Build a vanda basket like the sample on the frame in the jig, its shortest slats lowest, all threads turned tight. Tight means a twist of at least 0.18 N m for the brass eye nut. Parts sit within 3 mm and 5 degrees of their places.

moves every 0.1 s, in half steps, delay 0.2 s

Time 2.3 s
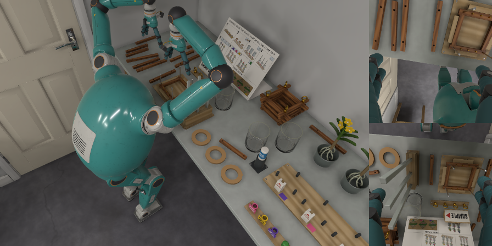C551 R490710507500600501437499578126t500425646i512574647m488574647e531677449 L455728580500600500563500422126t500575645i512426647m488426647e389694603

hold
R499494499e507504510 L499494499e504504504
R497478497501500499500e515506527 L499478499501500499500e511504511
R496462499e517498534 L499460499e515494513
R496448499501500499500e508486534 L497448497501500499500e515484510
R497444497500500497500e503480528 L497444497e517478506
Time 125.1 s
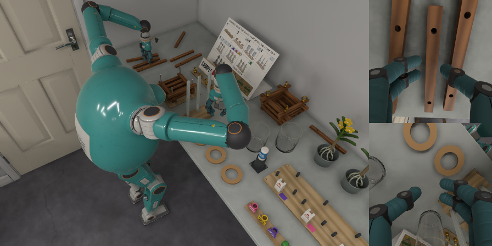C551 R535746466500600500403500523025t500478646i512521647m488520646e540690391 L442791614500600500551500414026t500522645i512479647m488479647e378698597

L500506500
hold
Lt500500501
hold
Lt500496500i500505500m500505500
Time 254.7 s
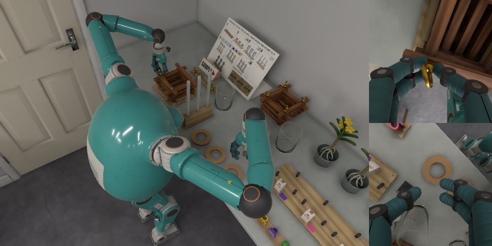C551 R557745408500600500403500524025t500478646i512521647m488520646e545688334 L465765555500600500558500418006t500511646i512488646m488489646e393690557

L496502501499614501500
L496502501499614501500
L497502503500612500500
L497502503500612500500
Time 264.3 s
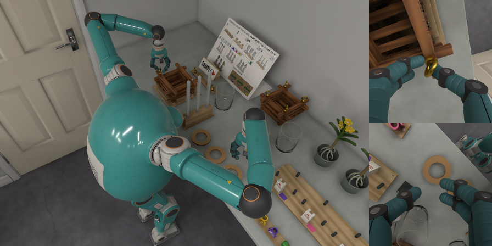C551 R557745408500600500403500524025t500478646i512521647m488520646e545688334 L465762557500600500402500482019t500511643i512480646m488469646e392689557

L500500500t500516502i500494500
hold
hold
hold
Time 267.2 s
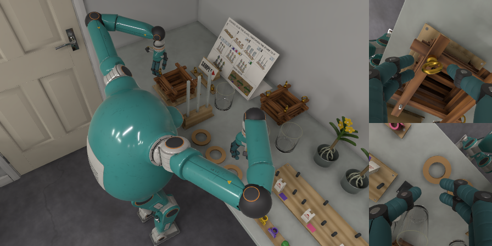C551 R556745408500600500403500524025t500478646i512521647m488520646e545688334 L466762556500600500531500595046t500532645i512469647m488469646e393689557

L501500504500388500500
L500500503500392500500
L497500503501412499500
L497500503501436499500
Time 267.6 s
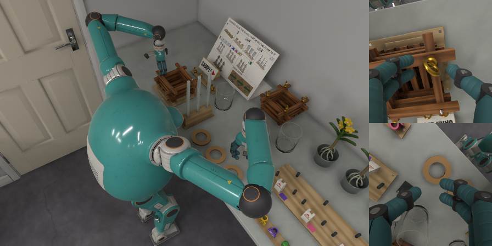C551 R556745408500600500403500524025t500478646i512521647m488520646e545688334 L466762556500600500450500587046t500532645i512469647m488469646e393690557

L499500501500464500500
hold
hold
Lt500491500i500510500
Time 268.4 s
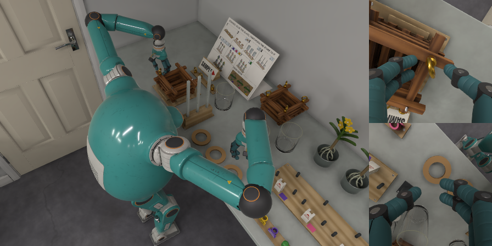C551 R556745408500600500403500524025t500478646i512521647m488520646e545688334 L466762557500600500420500560030t500521645i512479646m488469646e392689557

Lt500484495i500514496
Lt500482493i500514494
L503500500t500483493i500514494
Lt500483493i500514493
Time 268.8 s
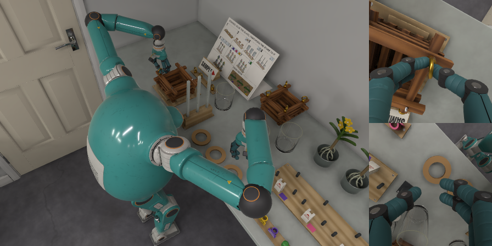C551 R556745408500600500403500524025t500478646i512521647m488520646e545688334 L465762557500600500420500560005t500504642i512494642m488469646e392689557

Lt500483492i500511495
Lt500483491i500509496
Lt500484489i500509496
L506500497500504500500i500509496
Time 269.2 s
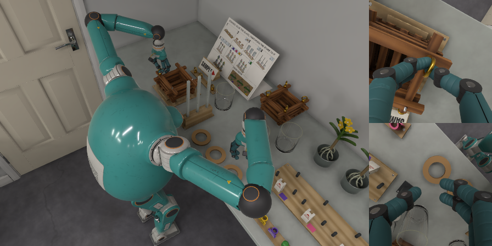C551 R556745408501600500403501524025t500478646i512521647m488520646e545688334 L465762557500600500420499560002t500500643i512494643m488469646e392689557

L507500496500524500500
L507500496499548499500t500485489
L507500493499578499500
L506500492499600499500
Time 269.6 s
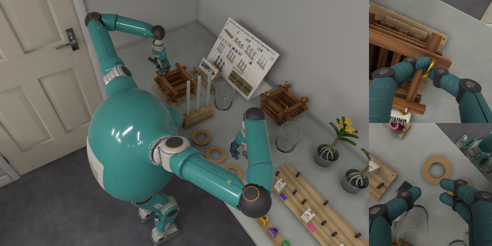C551 R556745408500600500403500524025t500478646i512521647m488520646e545688334 L465762557499600501428499569001t500500642i512493643m488469646e393689557

L504502490500610500500
L501502490499614501500
L500502489499614501500
L499500490499614501500
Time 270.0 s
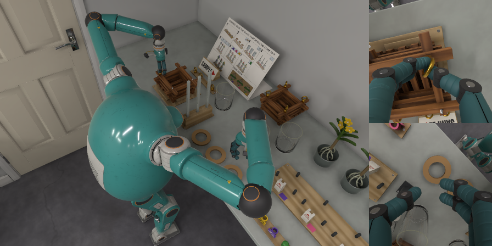C551 R556745408500600500403500524025t500478646i512521647m488520646e545688334 L466762557500600501492499600001t500500642i512493643m488469646e393689557

L496500490499614501500
L494500491499614501500
L493500496499612501500
L492500497499612501500
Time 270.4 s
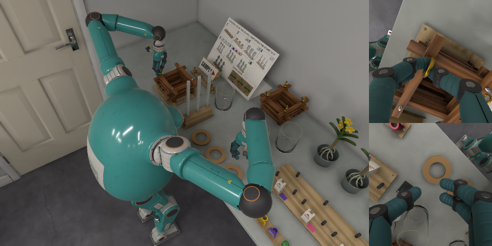C551 R557745408500600500403500524025t500478646i512521647m488520646e545688334 L466762555500600501569500572001t500499642i512493643m488469646e393689557

L492500500500614500500
L490500501500614500500
L490500501499612501500
L491500503500612503500
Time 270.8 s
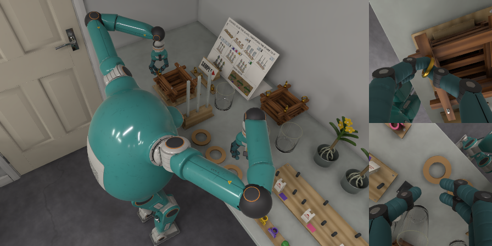C551 R557745408500600500403500524025t500478646i512521647m488520646e545688334 L465762555500600501600500497001t500499642i512493643m488469646e392688556

L491500506501614501500
L493500507500614500500
L494500508499612501500
L496500510501612501500
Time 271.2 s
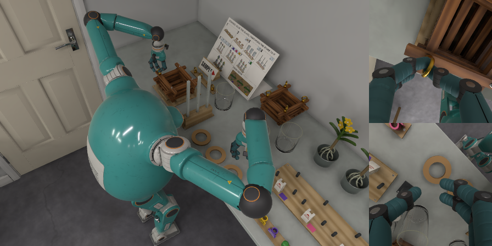C551 R557745408500600500403500524025t500478646i512521647m488520646e545688334 L464762555500600500565500424001t500499642i512493643m488469646e391687555

L499500510501612501500
L501500510500614500500
L504500510500614500500
L506500511500612500500
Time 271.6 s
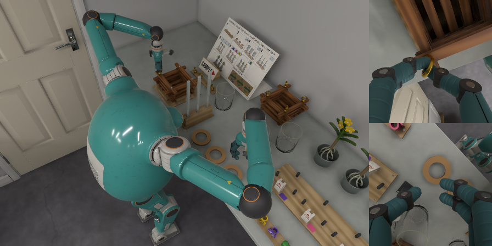C551 R556745408500600500403500524025t500478646i512521647m488520646e545688334 L463762556500600500487500401001t500499642i512493643m488469646e391687555

L507502510500612500500
L507502507500608500500
L507502504500590500500
L508502503500566500500
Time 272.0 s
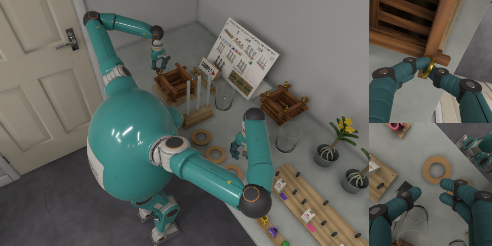C551 R556745408500600500403501524025t500478646i512521647m488520646e545688334 L464762557500600500418500443001t500499641i512493643m488469646e391687556

L507502501500538500500
L507500501
hold
hold
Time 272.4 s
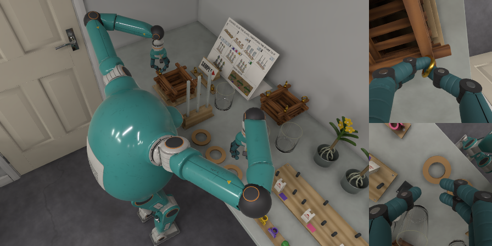C551 R556745408500600500403500524025t500478646i512521647m488520646e545688334 L464762557499600500402499480001t500499642i512493643m488469646e392688556

Lt500500499i500491504
Lt500515502i500485503
Lt500513501i500486503
Lt500512500i500487501
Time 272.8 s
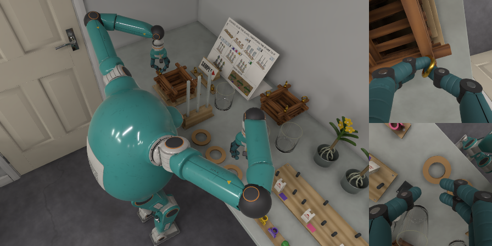C551 R556745408500600500403500524025t500478646i512521647m488520646e545688334 L464762557499600500402499480009t500504642i512487645m488469646e392688556

Lt500517502i500487501
Lt500520502
Lt500516502
Lt500508501
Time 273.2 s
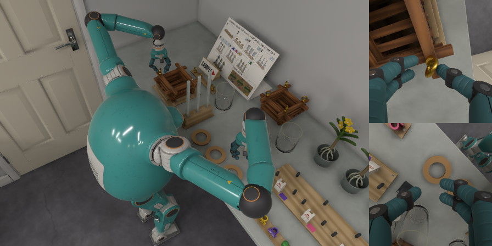C551 R556745408500600500403500524025t500478646i512521647m488520646e545688334 L465762557500600500402500480037t500524644i512471647m488469646e392689557

hold
hold
L499500499500476500500
L497500500501450499500
L497500500501422499500
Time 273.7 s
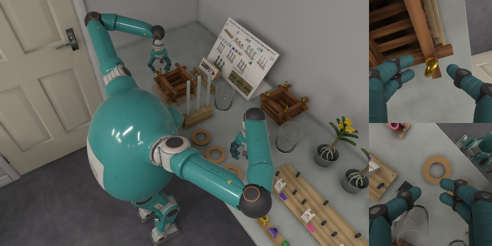C551 R556745408500600500403500524025t500478646i512521647m488520646e545688334 L465762557499600500402500478046t500532645i512469647m488469646e392688557

L496500499500400500500
L497500497500390500500
L497500497501388499500
L497500497501388499500
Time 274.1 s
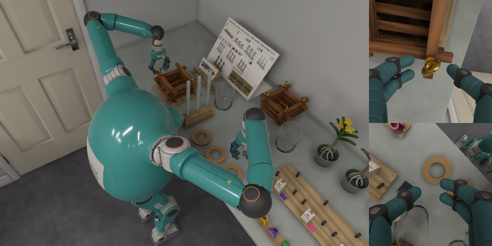C551 R556745408500600500403500524025t500478646i512521647m488520646e545688334 L464762557500600500434500425046t500532645i512469647m488469646e392687556

L497500497500388500500
L499500496500388500500
L500500494500388500500
L501500496501388499500
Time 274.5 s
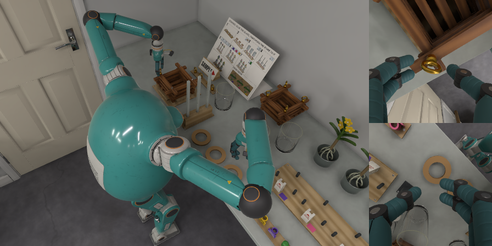C551 R556745408500600500403500524025t500478646i512521647m488520646e545688334 L464762556500600500512500401046t500532645i512469647m488469646e391686555

L501500496501388499500
L503500497500388500500
L504500496500388500500
L504502499500388500500
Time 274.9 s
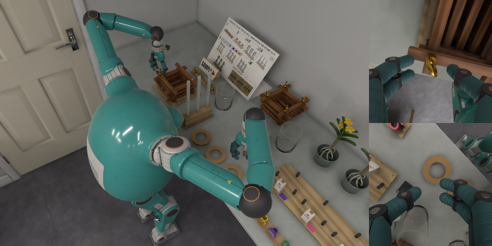C551 R556745408500600500403500524025t500478646i512521647m488520646e545688334 L464762555500600501582501442046t500532645i512469647m488469646e391687556

L504500499501388499500
L506500500501388499500
L506500500500388500500
L504500501500388500500
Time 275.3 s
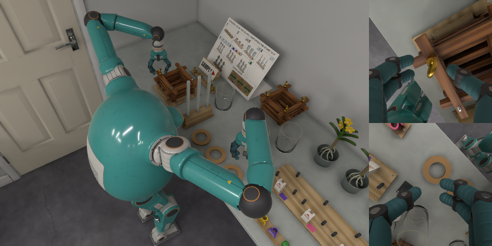C551 R556745408500600500403500524025t500478646i512521647m488520646e545688334 L465762555500600501597500523046t500532645i512469647m488469646e392688556

L503500503500388500500
L503500503500388500500
L503500503500388500500
L501500504501388499500
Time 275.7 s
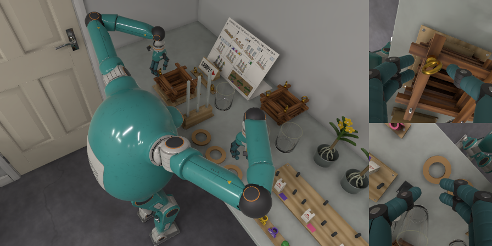C551 R556745408500600500403500524025t500478646i512521647m488520646e545688334 L466762556500600500548500588046t500532645i512469647m488469646e393690557

L501500504501388499500
L500500503500388500500
L499500504500392500500
L499500504500412500500
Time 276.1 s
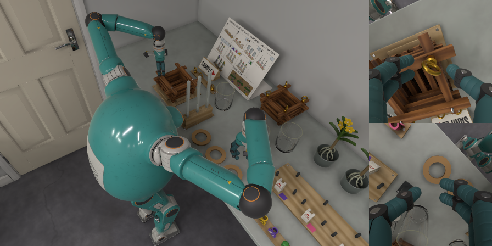C551 R556745408500600500403500524025t500478646i512521647m488520646e545688334 L466762556500600501467499594046t500532645i512469647m488469646e393690557

L500500503500436500500
L499500501500466500500
L500500500500488500500
hold
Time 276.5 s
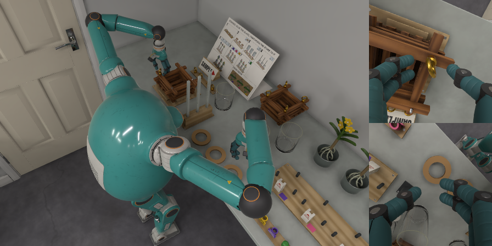C551 R556745408500600500403500524025t500478646i512521647m488520646e545688334 L466762557500600500420500559046t500532645i512469647m488469646e393690557

hold
Lt500491500i500510500
Lt500484500i500514499
Lt500482498i500517496
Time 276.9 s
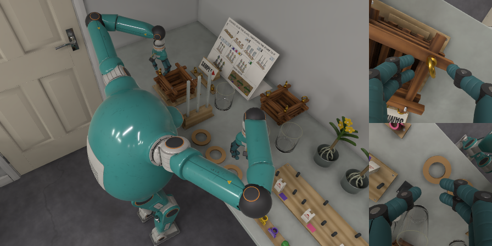C551 R556745408500600500403500524025t500478646i512521647m488520646e545688334 L466762557500600500419500559043t500530645i512471647m488469646e393690557

Lt500481496i500517495
Lt500481495i500516495
Lt500482494i500514496
Lt500482493i500513495
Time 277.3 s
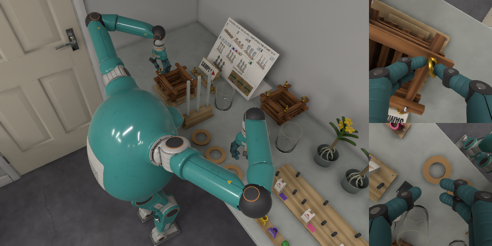C551 R556745408500600500403500524025t500478646i512521647m488520646e545688334 L466762557500600500419500559012t500509643i512490643m488469646e393690557

Lt500483493i500514494
Lt500483493
L503500500t500483492i500510496
Lt500483490i500508496
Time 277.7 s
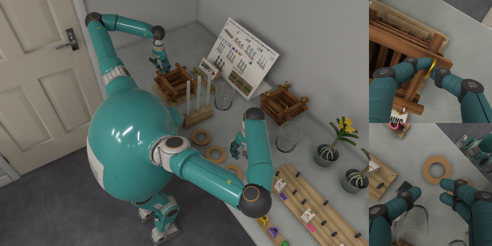C551 R556745408500600500403501524025t500478646i512521647m488520646e545688334 L465762557499600500419499559002t500501643i512495642m488469646e392689557

Lt500483489
L506500497500504500500t500484489
L506500497500524500500t500484489i500509496
L507500496499548499500
